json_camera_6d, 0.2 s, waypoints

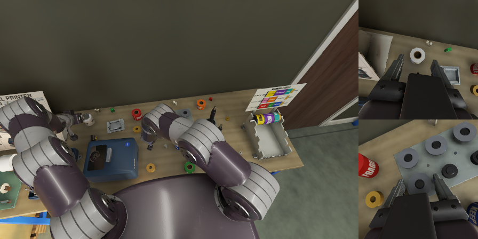R -119 43 1012, 8 -15 99, 99 8 -7, 75. L -539 -15 935, -11 -15 98, 99 -13 9, 71. Base. Camera 906, 0 -53 -85
{"right": {"position": [-0.119, 0.043, 1.012], "rotation": [0.068, -0.985, -0.159, 0.995, 0.080, -0.067], "gripper": 0.075}, "left": {"position": [-0.539, -0.015, 0.935], "rotation": [-0.118, -0.979, -0.167, 0.987, -0.134, 0.090], "gripper": 0.071}, "base": [0.000, 0.000, 0.000]}

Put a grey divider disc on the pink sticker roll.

{"right": {"position": [-0.120, 0.043, 1.014], "rotation": [0.068, -0.985, -0.159, 0.995, 0.079, -0.064], "gripper": 0.075}, "left": {"position": [-0.539, -0.015, 0.935], "rotation": [-0.118, -0.979, -0.167, 0.987, -0.134, 0.090], "gripper": 0.071}, "base": [0.000, 0.000, 0.000]}
